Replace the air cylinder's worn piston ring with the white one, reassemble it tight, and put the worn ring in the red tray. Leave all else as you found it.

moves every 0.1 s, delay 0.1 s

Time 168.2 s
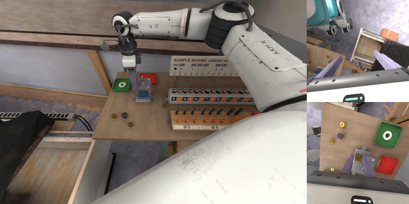C550 R476590352500600500511500599034e547517327 L406538249500600500411500454128e391488177 E474550

R500500500500553500500
R500500500500553500500
R500500500500553500500
R500500500501553500500e499492498
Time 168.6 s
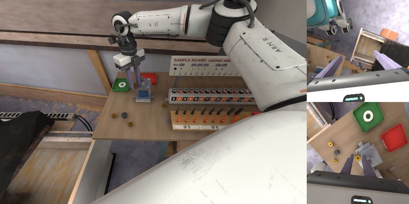C550 R476590352500600500579500561034e546516326 L406538249500600500411500454128e391488177 E474550

R500500500501553500500
R500500500500554500500
R500501500500554500500
R499500500500553500500
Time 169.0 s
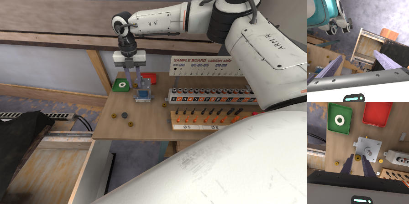C550 R476590352500600500599500485034e546513326 L406538249500600500411500454128e391488177 E474550

R500500500500553500500
R500500500500553500500e499491496
R500500500500553500500
R500500500500549500500
